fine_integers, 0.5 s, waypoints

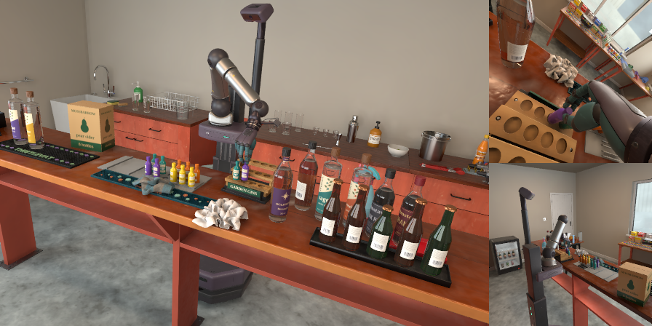R 507 345 156, 0 0 -100, 99 -13 0, 9, tips 15 34 124, 25 57 126, 5 59 125, -10 43 56, -22 42 52. Base. Camera 1826 819 674, -88 -32 -35, -37 92 9
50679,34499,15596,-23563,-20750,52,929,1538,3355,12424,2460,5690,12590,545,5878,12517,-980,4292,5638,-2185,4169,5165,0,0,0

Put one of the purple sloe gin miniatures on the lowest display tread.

50691,34526,14306,-23561,-20753,42,0,1657,4123,12222,2356,5264,12458,584,5599,12382,-986,4307,5606,-2136,4117,5199,-3,10,0
